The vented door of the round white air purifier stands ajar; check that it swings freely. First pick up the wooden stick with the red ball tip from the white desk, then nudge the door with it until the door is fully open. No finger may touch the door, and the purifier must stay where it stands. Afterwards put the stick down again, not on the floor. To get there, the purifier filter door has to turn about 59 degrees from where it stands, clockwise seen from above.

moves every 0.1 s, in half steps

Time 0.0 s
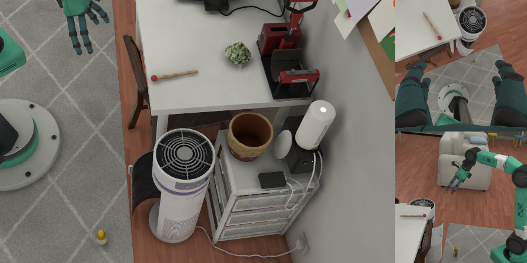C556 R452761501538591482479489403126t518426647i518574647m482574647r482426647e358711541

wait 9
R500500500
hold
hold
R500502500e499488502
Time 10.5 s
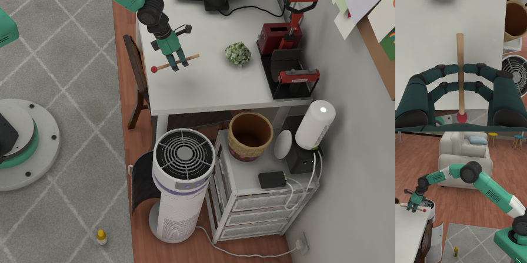C556 R521809521544590497526484405005t518490630i518511631m482510629r482490629e425721534

hold
hold
hold
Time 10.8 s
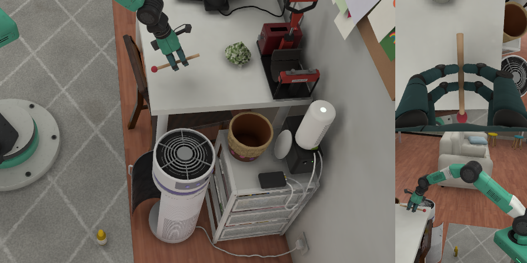C556 R521809521544590497526484405005t518490630i518511631m482510629r482490629e425721534

hold
R496500489
R492502478500504500500
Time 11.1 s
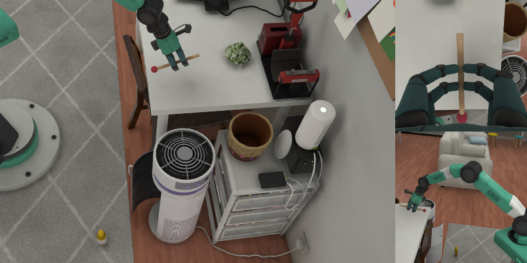C556 R521809521544590497526484405005t518490630i518511631m482510629r482490629e425721533

R486504457502508501500
R481504438502512501500
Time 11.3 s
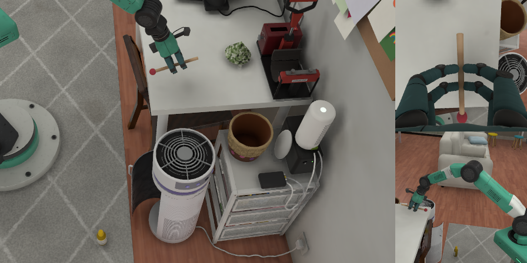C556 R519809517544590496524484404005t518490630i518511631m482510629r482490629e425720532

R475506417501520498500
R471506412502528494500
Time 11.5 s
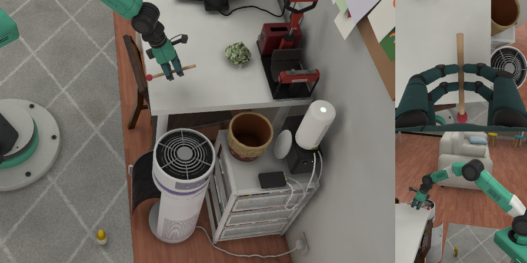C556 R517810508544590494517485403005t518490630i518511631m482510629r482490629e423720528

R472506418505532491500
R474504424507534488500
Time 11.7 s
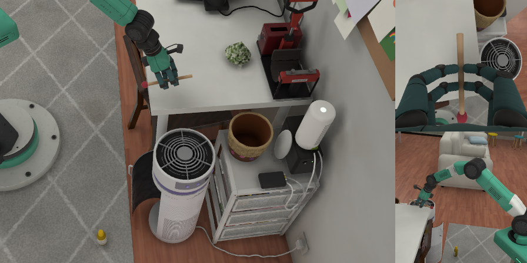C556 R514811499546588490505486401005t518490630i518511631m482510629r482490629e421718524

R476506431507534488500
R477506430507534488500
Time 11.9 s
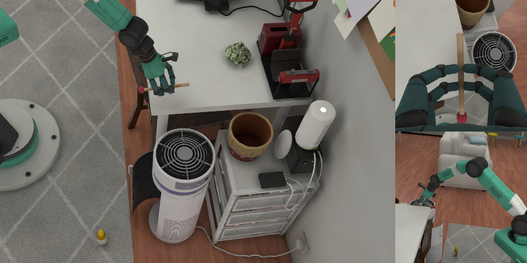C556 R511811492548587487492489401005t518490630i518511631m482510629r482490629e420717521

R477506430507534488500
R476508429509534489500
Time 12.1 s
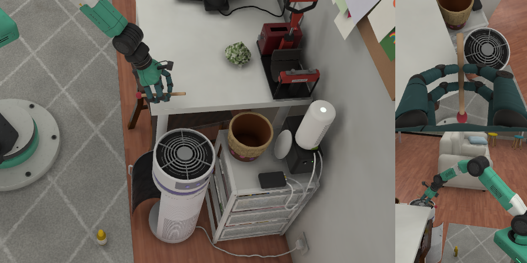C556 R509812484550585483480493402005t518490630i518511631m482510629r482490629e418717518

R476510429509534489500
R477514427510534490500t500517486i500473477m500476483r500524483
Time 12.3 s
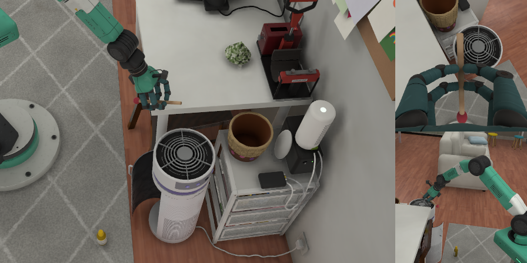C556 R507813477551583480467497406005t518490630i518511631m482510629r482490629e417717514

R476516429510534490500
R477518427510534490500
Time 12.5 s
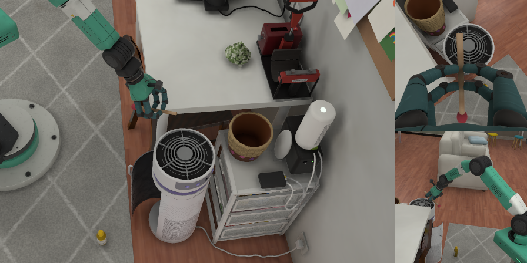C556 R504814469551583477456502410005t518490630i518511631m482510629r482490629e416719511

R476522429512534492500
R477526427514534493500
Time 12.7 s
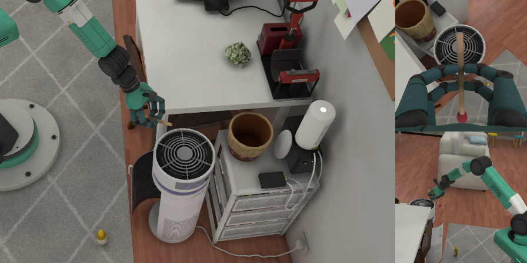C556 R502816461551582474445508417005t518490630i518511631m482510629r482490629e416720507

R477532430514534493500
R479536431512534492500
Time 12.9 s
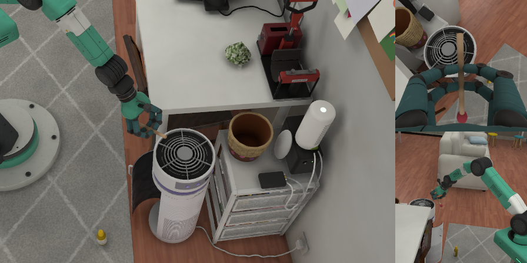C556 R499820454550582472436513425005t518490630i518511631m482510629r482490629e416723503

R479542434512534492500
R479546434514534493500
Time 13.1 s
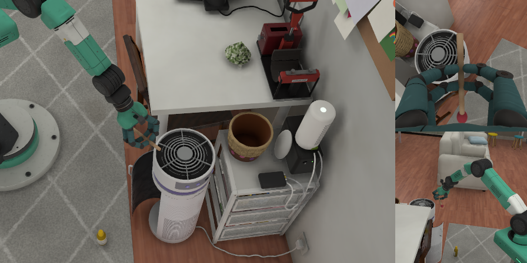C556 R497824446549582470427519434005t518490630i518511631m482510629r482490629e416727499

R479550437514532493500
R480556440514532493500
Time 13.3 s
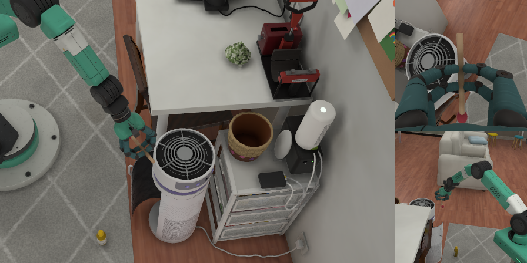C556 R495829440547582468420524444005t518490630i518511631m482510629r482490629e416732495

R481564441514534493500
R483570445515534491500
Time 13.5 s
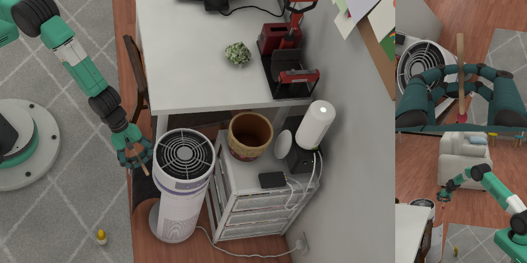C556 R493836433545583467415528456005t518490630i518511631m482510629r482490629e416738491

R484574450513532490500
R484578453512532489500
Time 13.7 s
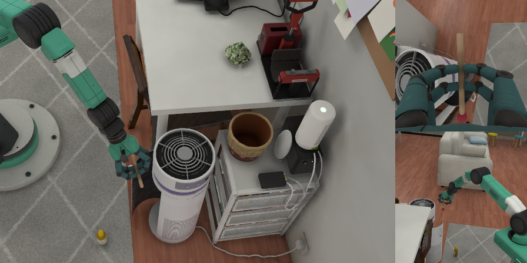C556 R491844428544583466411534468005t518490630i518511631m482510629r482490629e417746487

R486584457512532489500
R488590461513534487500
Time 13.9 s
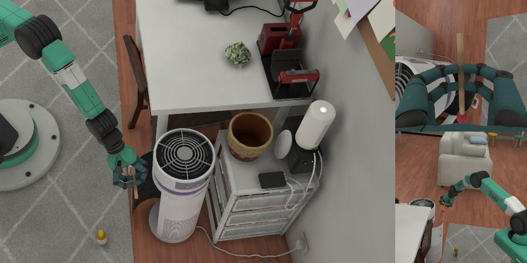C556 R489852423543583465410538480005t518490630i518511631m482510629r482490629e417754484

R490592468510532485500
R492594472507528485500
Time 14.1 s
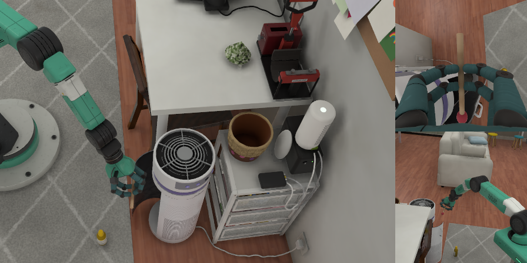C556 R488862420543582463410544493005t518490630i518511631m482510629r482490629e417763482

R492588478504520488500
R494576485502514491500
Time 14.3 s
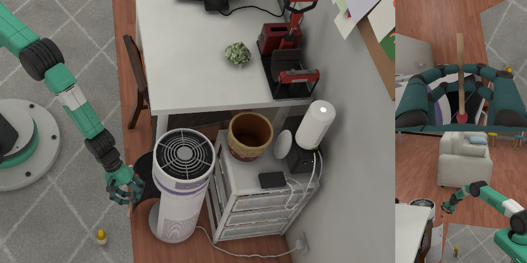C556 R488872417543581461412547501005t518490630i518511631m482510629r482490629e417773481

R496552492
R497534495500502497500
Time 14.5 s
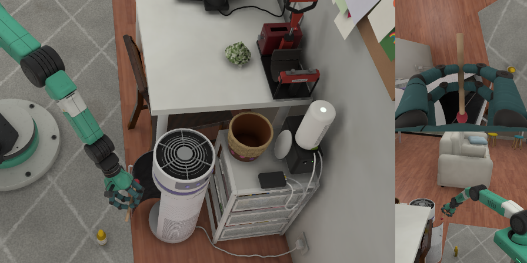C556 R487878416544580460413549504005t518490630i518511631m482510629r482490629e416779481

R498514496
hold
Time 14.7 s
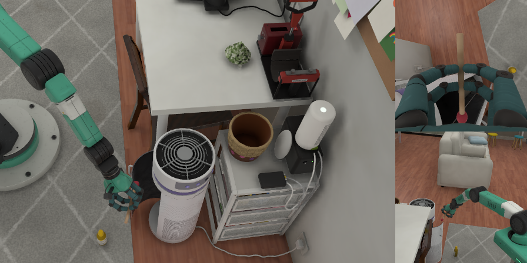C556 R487880416544580460413550504005t518490630i518511631m482510629r482490629e416781480

hold
Ri500472476m500476484r500524484
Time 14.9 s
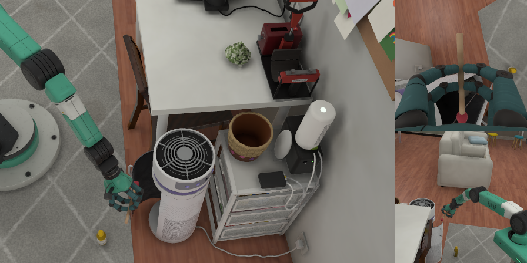C556 R487880416544580460413550504005t518490630i518511631m482510629r482490629e416781480

hold
R502504504
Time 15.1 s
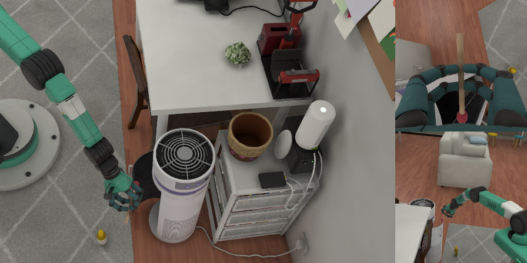C556 R487880416544580460413550504005t518490630i518511631m482510629r482490630e416781480

R503508513
R505514525503500500500
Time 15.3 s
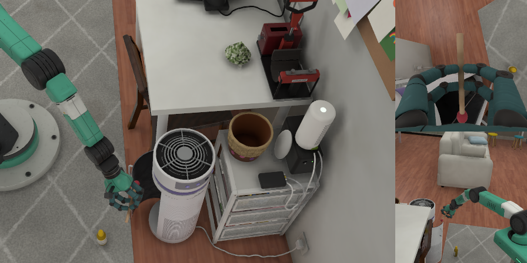C556 R487881418544580460413550504005t518490630i518511631m482510629r482490630e416782481

R507520539504500498500
R505522548506498499500
